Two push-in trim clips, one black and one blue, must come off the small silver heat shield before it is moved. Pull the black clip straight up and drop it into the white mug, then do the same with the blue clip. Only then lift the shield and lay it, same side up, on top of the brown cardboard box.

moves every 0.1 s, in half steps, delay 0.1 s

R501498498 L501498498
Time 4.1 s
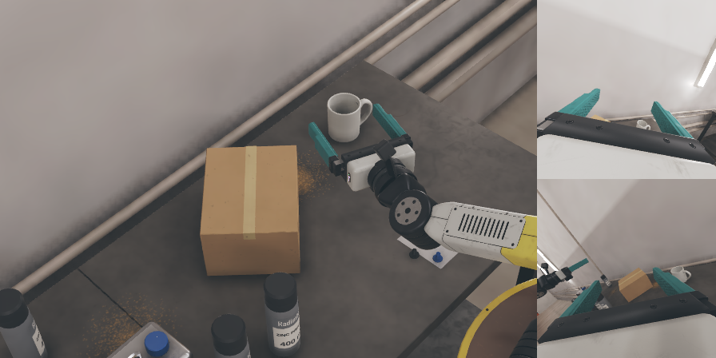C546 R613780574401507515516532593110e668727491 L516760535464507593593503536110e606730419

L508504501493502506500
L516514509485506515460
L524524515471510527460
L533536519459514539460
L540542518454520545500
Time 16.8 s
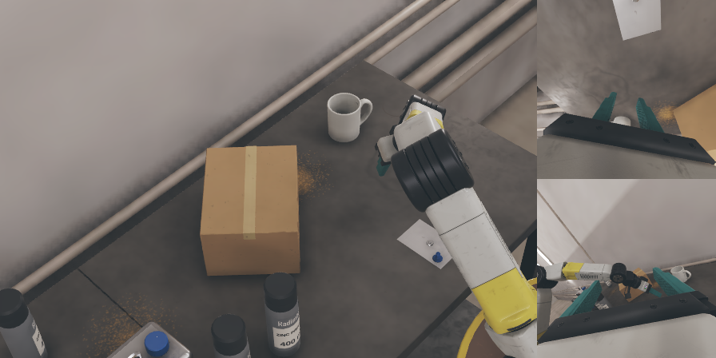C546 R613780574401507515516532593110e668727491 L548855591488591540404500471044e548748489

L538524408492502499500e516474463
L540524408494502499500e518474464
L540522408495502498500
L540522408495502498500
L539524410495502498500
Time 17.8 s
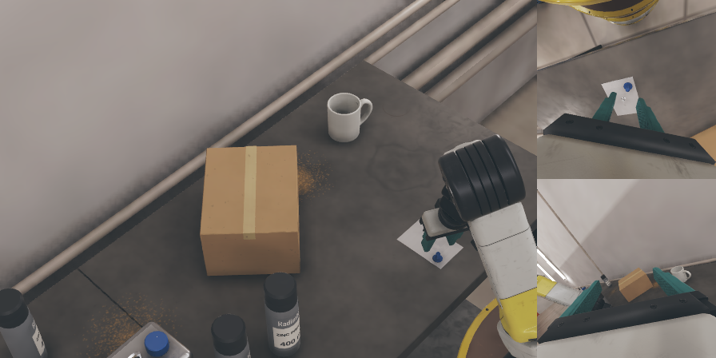C546 R613780574401507515516532593110e668727491 L567866548492595532403500474044e561734471

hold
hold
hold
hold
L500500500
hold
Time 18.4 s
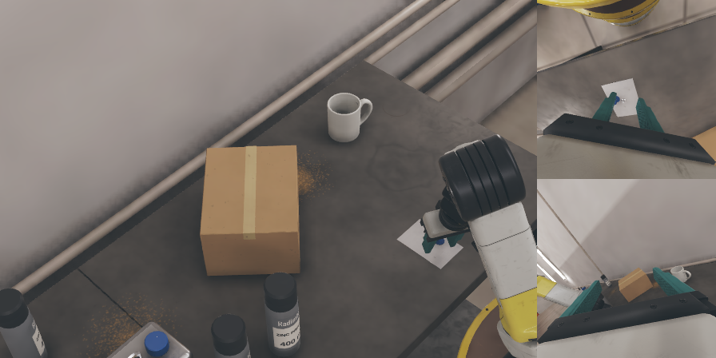C546 R613780574401507515516532593110e668727491 L567867548492595531404500474044e561734472

hold
hold
L503498508500494500500
L506500522502488501500
L510500537502480501500
L512502547502474501500
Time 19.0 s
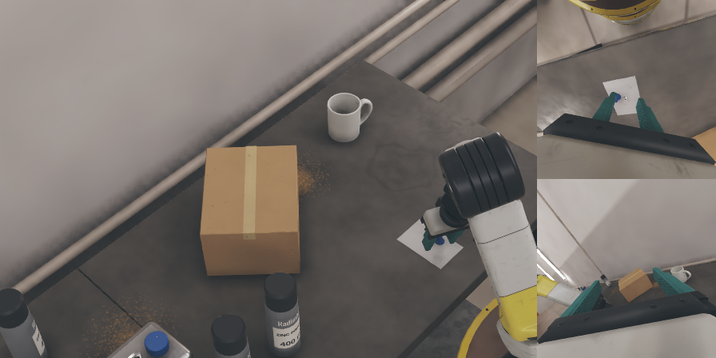C546 R613780574401507515516532593110e668727491 L567867551490595531405500469044e562735474

L511518540502478501500
L508534526502486501500
L504532511
L502522501500498500500
L502512496
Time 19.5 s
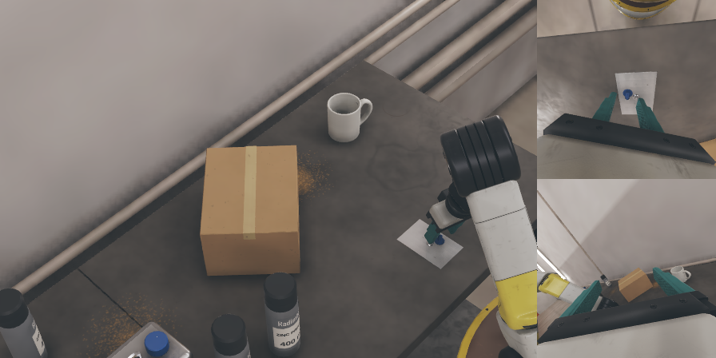C546 R613780574401507515516532593110e668727491 L570873560485594530411500454044e564739488

L499506497
hold
hold
L501498498502500501460
L501498498500500500460e493502501
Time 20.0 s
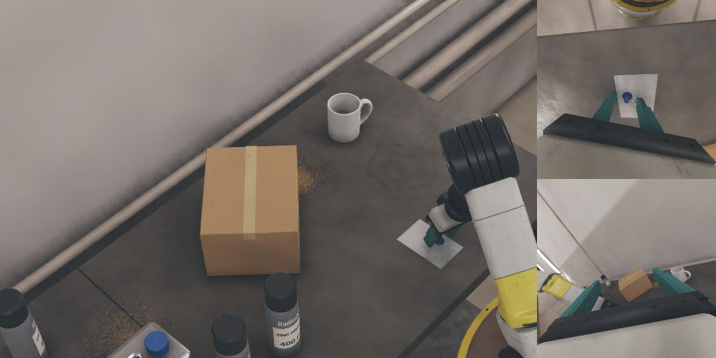C546 R613780574401507515516532593110e668727491 L570875560485594529411500454044e564740489

L501498498500500500460e491504500
hold
L502498496500500500466
hold
hold
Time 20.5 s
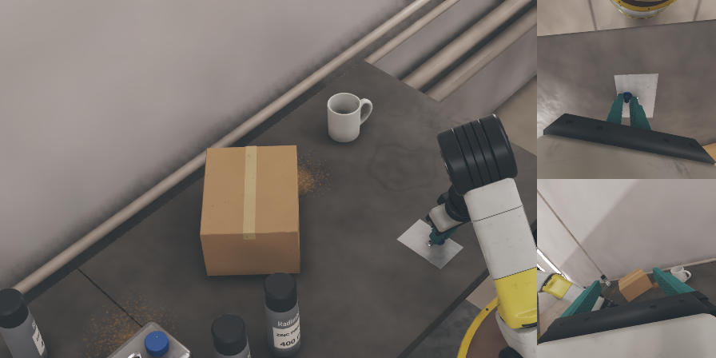C546 R613780574401507515516532593110e668727491 L570875560485594530411500454015e563740489

L501490498
L501476498
L499462497
L499454497
L501460498
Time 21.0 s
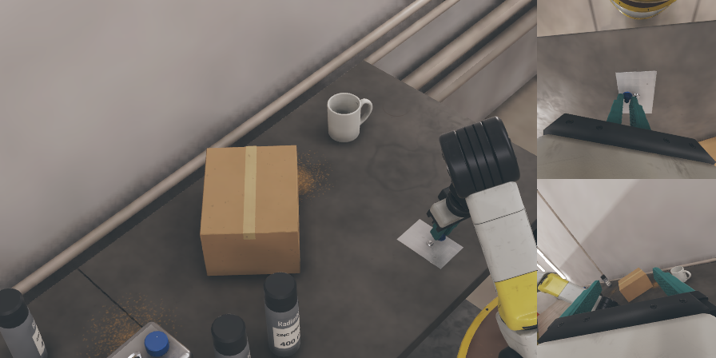C546 R613780574401507515516532593110e668727491 L570870560485594530411500454015e563738485

L501472498
L501486498
hold
hold
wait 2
L492494514502500501500
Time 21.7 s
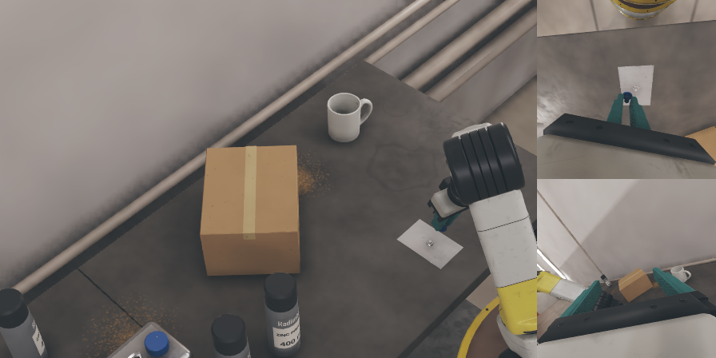C546 R613780574401507515516532593110e668727491 L570864560485594530411500454015e564736480

L480488535
L470484559504500502500
L463480575505500502500
L459476584505500502500
L457474588507500503500
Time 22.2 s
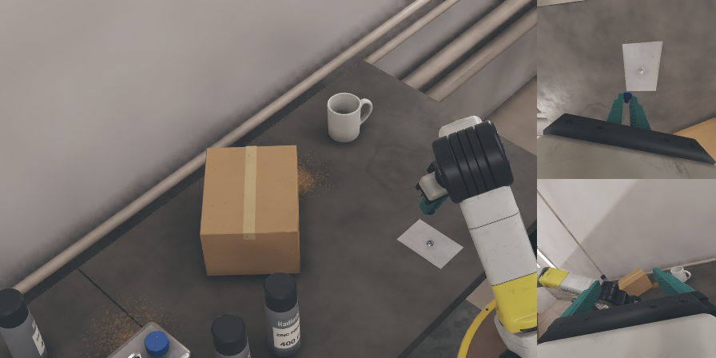C546 R613780574401507515516532593110e668727491 L563860572484594531411500454015e560740485

L455474587507500503500e472534538
L455474587507500505500e472536540
L455476587507502505500
L457476588507502503500
L458474586507500503500
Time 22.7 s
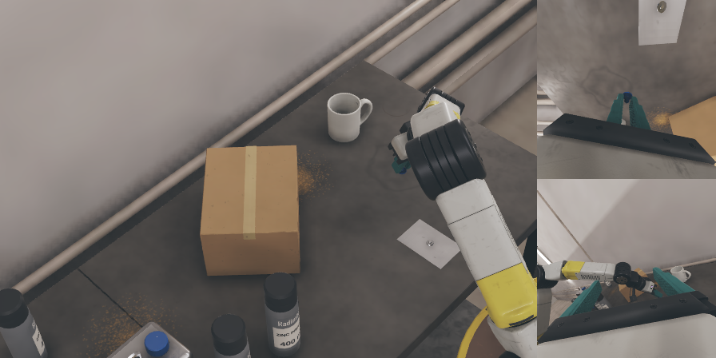C546 R613780574401507515516532593110e668727491 L551854597481591536411500454015e553749496

L458474586507500503500
L457478588507500503500
L456484590507500503500
L454490589507500503500
L454494589508500506500
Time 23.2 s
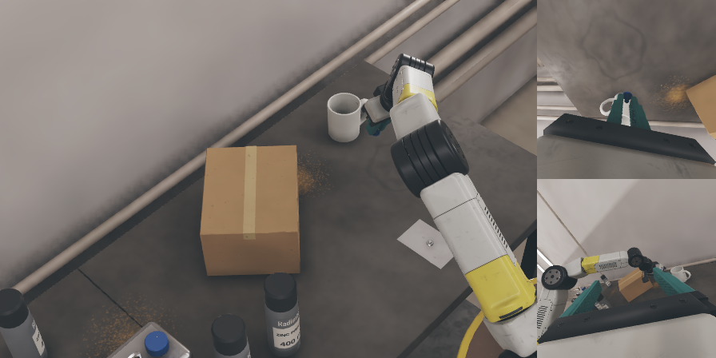C546 R613780574401507515516532593110e668727490 L538848623480589540411500454015e550763510

L457500588508500506500
L459506584509500504500
L467506564507500503500
L479504543505500502500
L489500519
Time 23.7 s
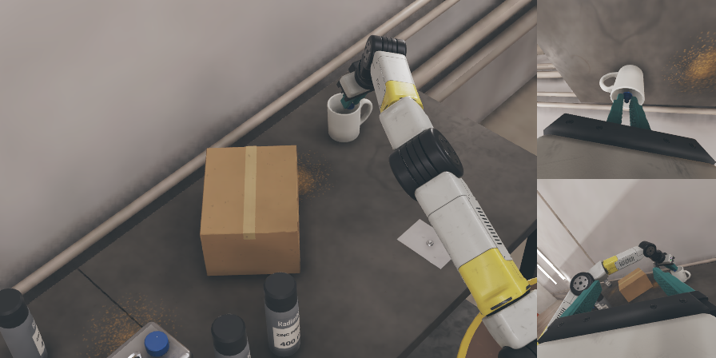C546 R613780574401507515516532593110e668727490 L526849646477586545411500455015e553785527

L498500504
hold
L502498496502500501500
hold
hold
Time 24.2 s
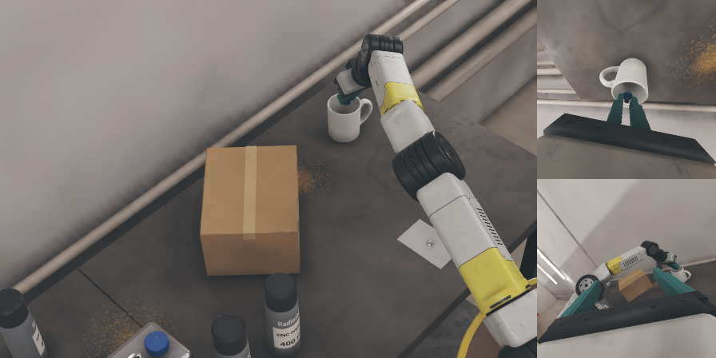C546 R613780574401507515516532593110e668727490 L525850649476585547411500455015e554788529

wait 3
L500496496
hold
L500498496
hold
L500498496
L500498496500500500523
hold
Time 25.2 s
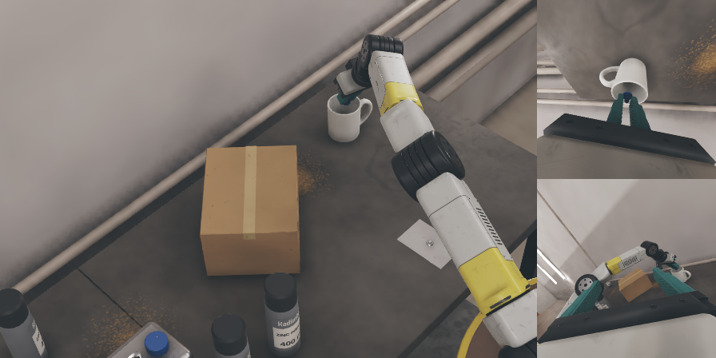C546 R613780574401507515516532593110e668727490 L525850648476585547411500454015e554788529

hold
hold
hold
hold
L504496486500502500500
